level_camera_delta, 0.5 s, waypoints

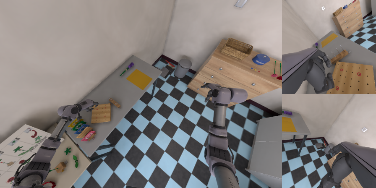R 476 629 312, 0 100 0, 13 0 99, 96, tips 15 -12 123, 26 105 124, 5 106 125, -16 106 122, -40 102 103. L -409 795 257, 6 100 4, -60 7 -79, 7, tips 15 -31 109, 22 -62 109, 5 -44 75, -11 -40 66, -27 -38 60. Base. Camera 1748, 0 90 44, 100 0 0

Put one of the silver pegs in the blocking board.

R500500500 L580545627500500500500t500500500i500500500m500499500r500500500l500500500 B500500500
